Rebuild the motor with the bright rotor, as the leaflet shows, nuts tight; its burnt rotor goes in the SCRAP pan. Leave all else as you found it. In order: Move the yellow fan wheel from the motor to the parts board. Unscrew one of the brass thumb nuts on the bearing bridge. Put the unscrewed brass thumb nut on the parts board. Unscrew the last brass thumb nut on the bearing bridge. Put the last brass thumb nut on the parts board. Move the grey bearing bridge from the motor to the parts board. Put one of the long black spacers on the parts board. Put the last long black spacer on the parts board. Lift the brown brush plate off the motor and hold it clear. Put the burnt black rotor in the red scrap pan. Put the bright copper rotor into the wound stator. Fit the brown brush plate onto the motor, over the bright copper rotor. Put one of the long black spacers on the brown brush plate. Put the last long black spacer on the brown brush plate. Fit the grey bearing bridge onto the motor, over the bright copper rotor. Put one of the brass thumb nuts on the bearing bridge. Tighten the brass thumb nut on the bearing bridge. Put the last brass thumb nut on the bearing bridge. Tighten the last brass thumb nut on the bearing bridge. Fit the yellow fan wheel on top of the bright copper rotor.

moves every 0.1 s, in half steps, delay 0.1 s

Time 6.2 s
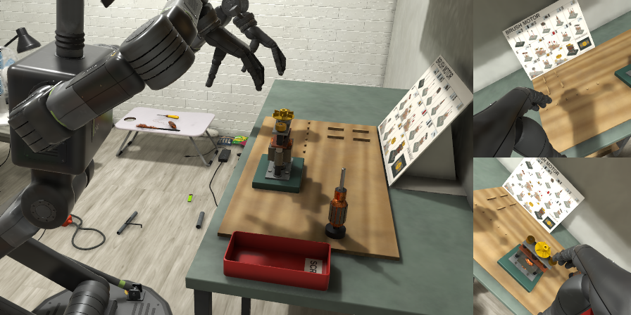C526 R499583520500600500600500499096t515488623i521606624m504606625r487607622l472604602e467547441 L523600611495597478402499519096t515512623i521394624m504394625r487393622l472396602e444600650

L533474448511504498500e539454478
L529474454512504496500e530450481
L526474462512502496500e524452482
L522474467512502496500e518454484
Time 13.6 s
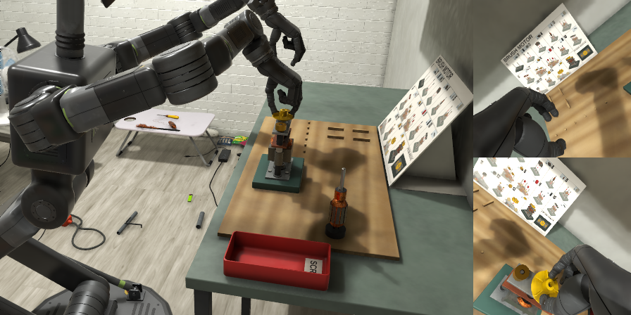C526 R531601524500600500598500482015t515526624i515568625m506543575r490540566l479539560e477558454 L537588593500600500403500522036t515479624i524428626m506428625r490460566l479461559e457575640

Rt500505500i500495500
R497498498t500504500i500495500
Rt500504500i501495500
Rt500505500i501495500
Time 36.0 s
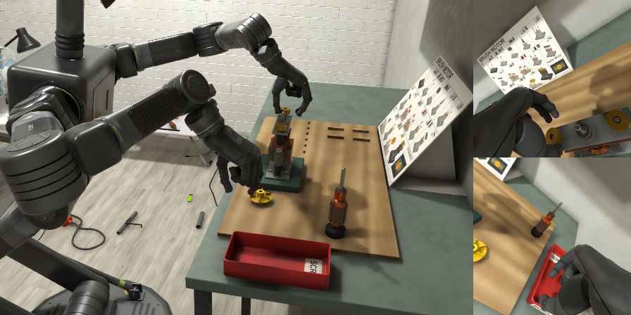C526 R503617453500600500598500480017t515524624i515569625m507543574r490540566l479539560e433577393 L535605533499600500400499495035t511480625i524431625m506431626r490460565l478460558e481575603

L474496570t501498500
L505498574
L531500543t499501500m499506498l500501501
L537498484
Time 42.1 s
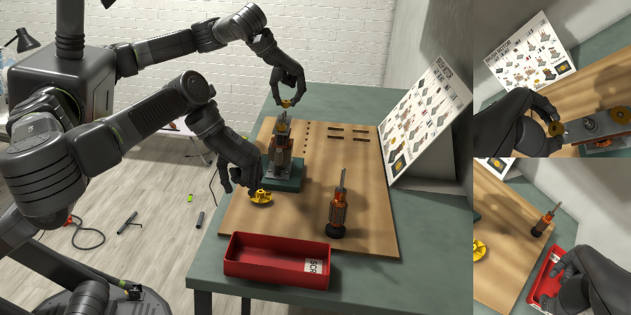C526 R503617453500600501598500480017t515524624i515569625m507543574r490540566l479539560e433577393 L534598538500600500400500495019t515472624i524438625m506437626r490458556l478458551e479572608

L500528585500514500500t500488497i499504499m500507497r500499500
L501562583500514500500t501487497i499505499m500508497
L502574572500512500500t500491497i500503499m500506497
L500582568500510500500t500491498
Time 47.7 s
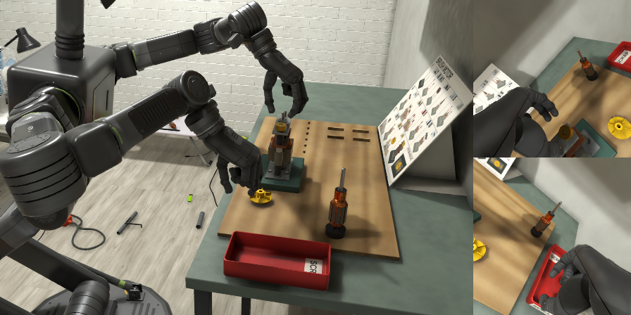C526 R503617453500600500598500480017t515524624i515569625m507543574r490540566l479539560e433577393 L528597511500600500410500544036t515479624i524428625m506428625r490460566l479461559e482571595

hold
hold
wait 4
L497510505t500498500m500501500
L497522505500502500500t500493499i499502500m500503499r500500499l500500499
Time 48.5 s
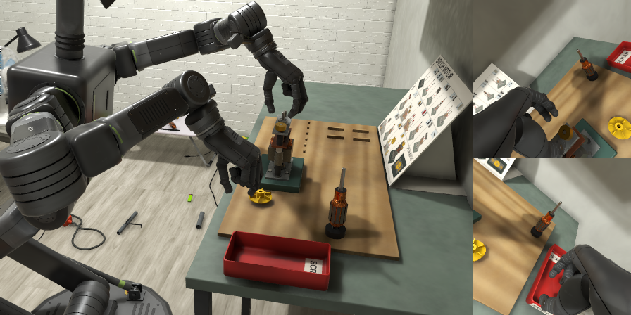C526 R503617453500600500598500480017t515524624i515569625m507543574r490540566l479539560e433577393 L528597511500600500410500545036t515479624i524428625m506428625r490460566l479461559e482571595

L498532503t500498500i500500501m500501500r499500500l501500500
L499534502t500494499i499503500m500503499r500500499l500500499
L498530503t500503500i500501500m500499500r500500501l500500501
L498520506t500501500
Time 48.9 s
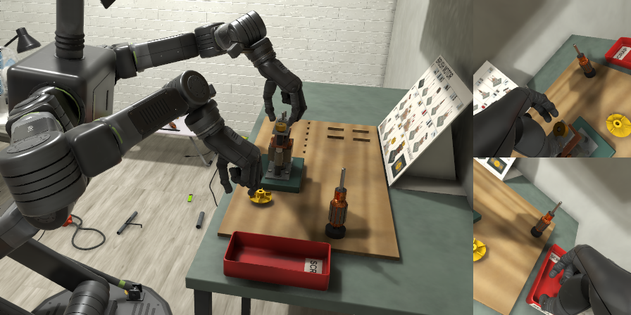C526 R503617453500600500598500480017t515524624i515569625m507543574r490540566l479539560e433577393 L528603512500600500411500545030t515475624i524429626m506430625r490460565l479461559e483575596

L495510525i500501500m500500501
L496502541
L516498526
L532498493
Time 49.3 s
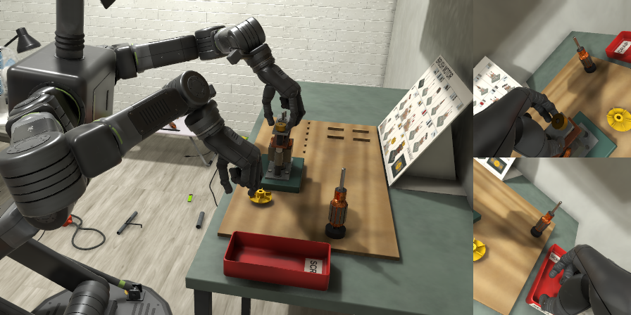C526 R503617453500600501598500480017t515524624i515569625m507543574r490540566l479539560e433577393 L528606516500600500411500545032t515476624i524428626m506430625r490460566l478461560e482577601

L511498452e512488447
L477498431
L452496457500500500500
L449496497t509493500
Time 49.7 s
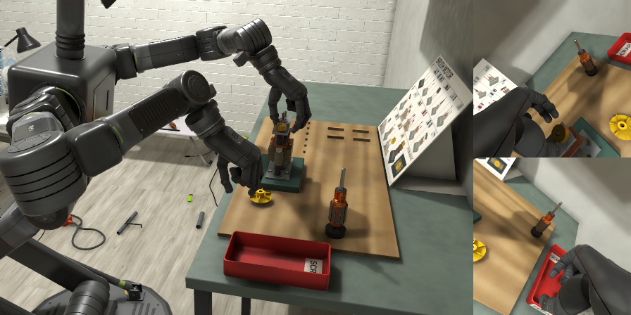C526 R504617453500600500598500480017t515524624i515569625m507543574r490540566l479539560e433577393 L529606508500600500411500546035t510481624i523431625m506431625r490460566l478461560e484576593

L483496549t503497500
L520496574t500499500
L544500552t499500500
L544500506m500504498
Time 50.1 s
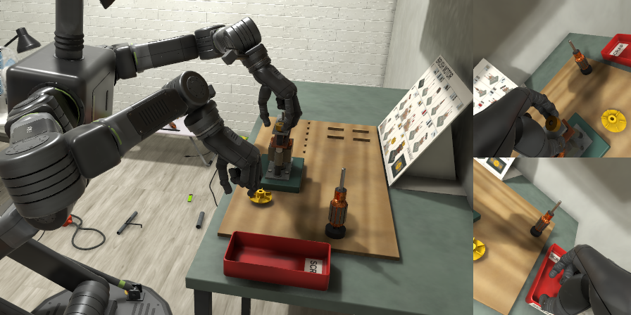C526 R503617452500600501598500480017t515524624i515569625m507543574r490540566l479539560e433577393 L527606514500600500411500546034t516475624i525426626m507427626r490460566l478461560e482577600

L511498452m500501500e510488449
L475498430
L452496457
L450496500t508493500
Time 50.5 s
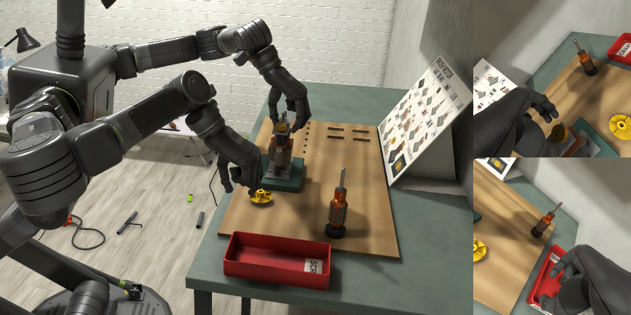C526 R503617453500600500598500480017t515524624i515569625m507543574r490540566l479539560e433577393 L530606509499600501411499545036t509482624i523431625m506431625r490460566l478461560e484575594

L485496550t503497500
L523498573t500499500
L544500552t499500500m499505498
L543500505m500504499
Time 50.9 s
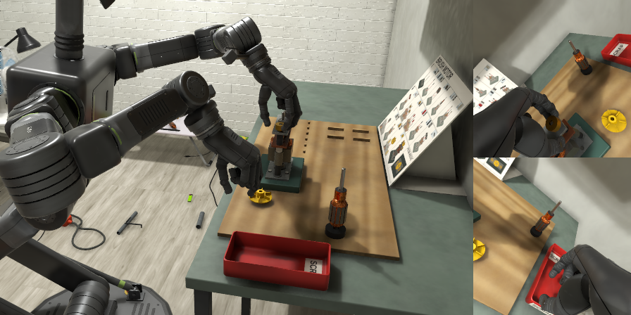C526 R503617452500600501598500480017t515524624i515569625m507543574r490540566l479539560e433577393 L527606514500600500411500546033t516475624i524426626m507428626r490460566l478461560e482577600

L510496453m500501500
L475498430e509488448
L452496457e502486479
L451496501t507494500
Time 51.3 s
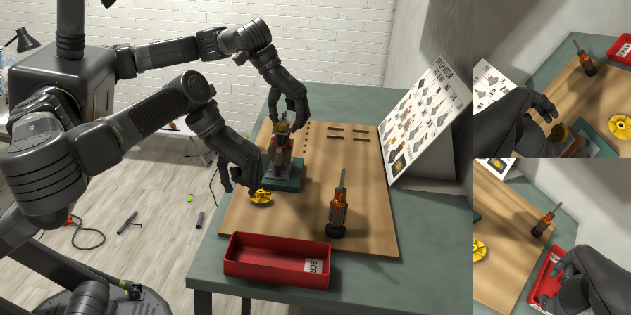C526 R503617453500600500598500480017t515524624i515569625m507543574r490540566l479539560e433577393 L530606509499600501411499545035t509481625i523431625m506431626r490460566l478461560e484576593

L487498551
L523498573t501499500
L544500552t499500500m499505498
L544500506t499500500
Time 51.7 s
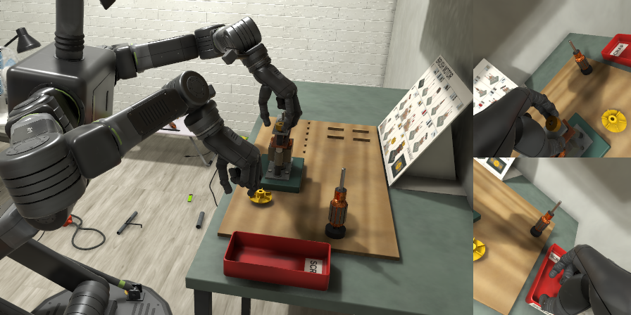C526 R503617452500600501598500480017t515524624i515569625m507543574r490540566l479539560e433577393 L527606514500600500411500546033t516476625i524426626m507428626r490460566l478461560e482576600

L513496453
L475496430e509486444
L452496457e501486481
L448496498t508493499
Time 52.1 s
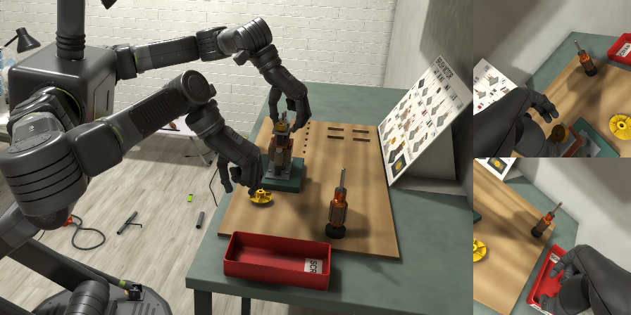C526 R504617453500600500598500480017t515524624i515569625m507543574r490540566l479539560e433577393 L530606510499600501411499545036t508482625i523431625m506431625r490460566l478461560e484576593

L484498552t503497499
L522498575t501499500
L546500550
L544500506m499504499
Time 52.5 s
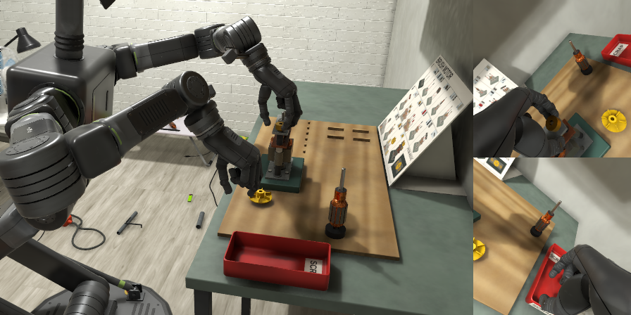C526 R503618452500600501598500480017t515524624i515569625m507543574r490540566l479539560e433577393 L527605514500600500411500546033t516475624i525426626m507428626r490460566l478461560e482576600

L510496453t499500500m500501500
L475498430
L453496456e502490479
L452496499t507494499e495494518
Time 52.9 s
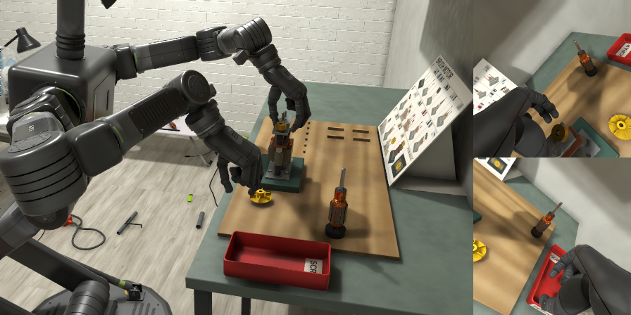C526 R503617453500600500598500480017t515524624i515569625m507543574r490540566l479539560e433577393 L530606509499600501411499545035t509481625i523431625m506431625r490460566l478461560e484576593

L484498552t502498500e490500547
L518498577
L523500562
L509500530m499504499
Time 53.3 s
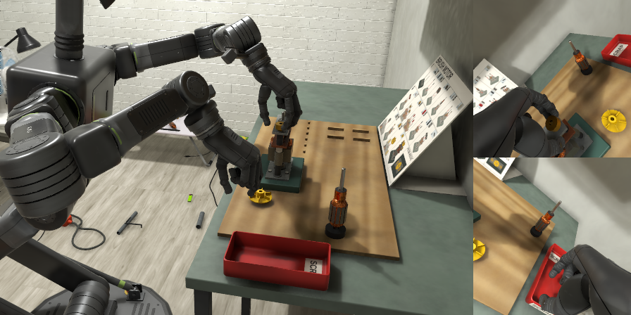C526 R503617452500600501598500480017t515524624i515569625m507543574r490540566l479539560e433577393 L526605514500600500411500546034t515476624i525425626m507427626r490460566l478461560e482576600

L497498505i499506499
Li500504500
hold
hold
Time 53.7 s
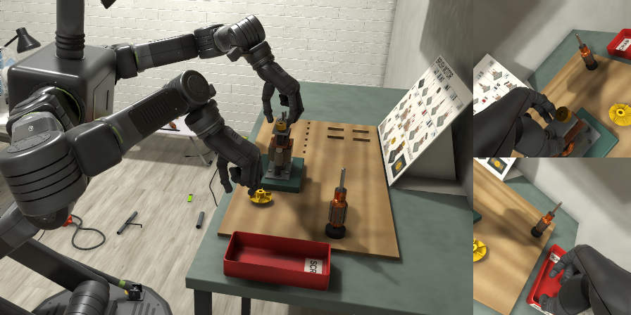C526 R503617453500600500598500480017t515524624i515569625m507543574r490540566l479539560e433577393 L528606518500600500411500545030t515476625i523430626m506431625r490460566l478461560e482576602

L518498491m500499500
L533498476i500503499
L512498450i500500499
L477498434i500498500
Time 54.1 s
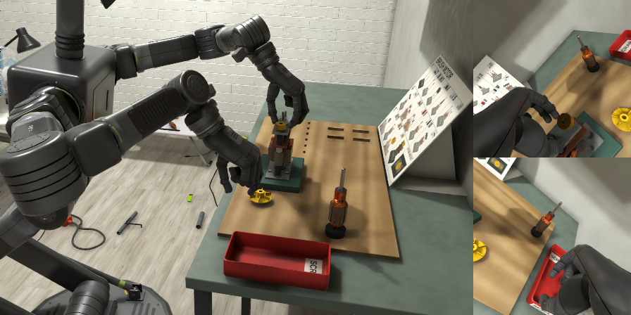C526 R503617453500600500598500480017t515524624i515569625m507543574r490540566l479539560e433577393 L532606515499600500411499545029t515476625i523433625m506431625r490460566l478461560e483576599

L453496459
L451496501t506492499
L484498552t502497499e488500553
L520498574t500499500e487502554
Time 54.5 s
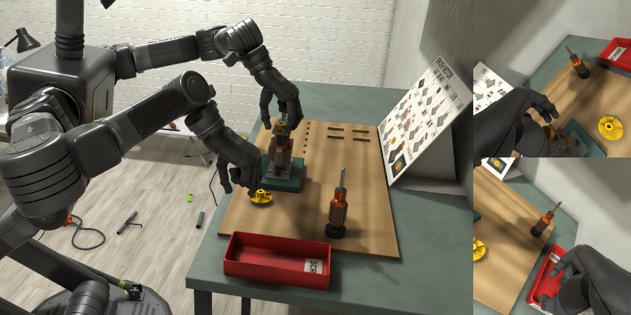C526 R503618452500600501598500480017t515524624i515569625m507543574r490540566l479539560e433577393 L525605508500600501411500545031t515476624i523431625m506430625r490460566l478461560e484576594

L544500552m500505499
L544500506
L511498455m500501500
L475496430
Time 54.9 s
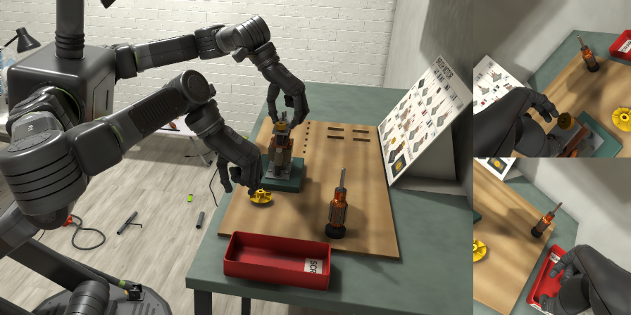C526 R503617453500600500598500480017t515524624i515569625m507543574r490540566l479539560e433577393 L532606516499600500411499545030t515475624i524430625m507430625r490460566l478461560e483576599

L452496457
L451496498t508494500
L487498551
L522498575t501499500e488504553
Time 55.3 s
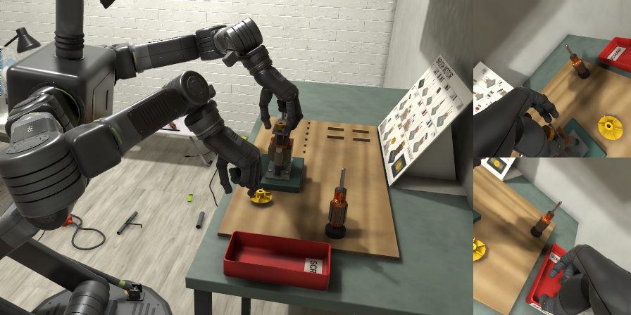C526 R503618452500600501598500480017t515524624i515569625m507543574r490540566l479539560e433577393 L525605508500600501411500545031t515476625i523431625m506431625r490460566l478461560e483575594

L544500552m499505499
L543498505
L511498452t499500500
L475498430
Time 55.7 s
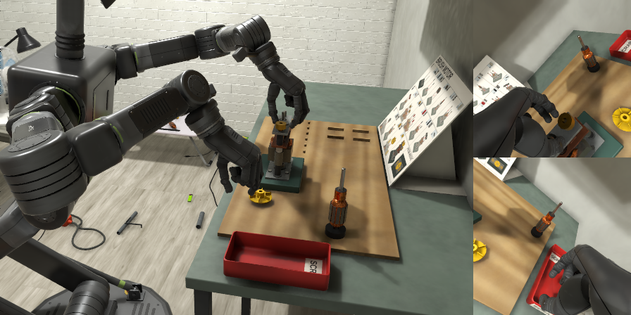C526 R503617453500600500598500480017t515524624i515569625m507543574r490540566l479539560e433577393 L532605516499600500411499545030t516475625i524430625m506431625r490460566l478461560e483576599

L450496456
L451496498t508493499
L485498550e490500547
L522498575t501499500e487506559
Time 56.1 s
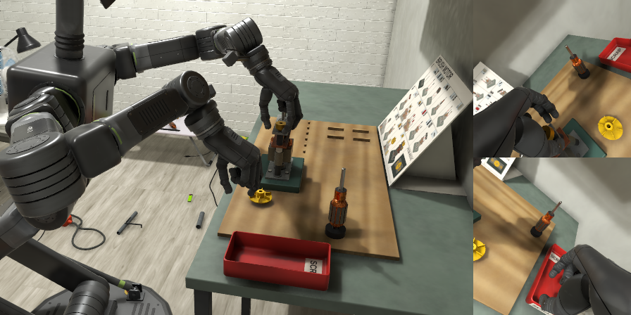C526 R503617452500600501598500480017t515524624i515569625m507543574r490540566l479539560e433577393 L525605508500600501411500545030t515476625i523431625m506431625r490460566l478461560e483575594

L544500552e495508525
L543500505e505504482
L511498452e512494447
L475498430e510488442
